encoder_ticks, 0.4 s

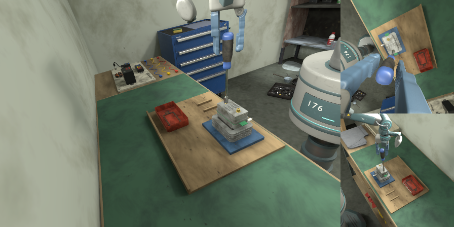R joints 18 17 100 0 63 118, 514 -163 1159, -1 0 -100, 69 -72 0, 43. Torso joints 243. Base. Camera 863 238 1317, -29 -77 -57, -87 46 -16
2257,2244,3186,2043,2764,3393,43,243,0,0,2048

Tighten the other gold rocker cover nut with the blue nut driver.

2235,2238,3194,2044,2759,2807,43,243,0,0,2048
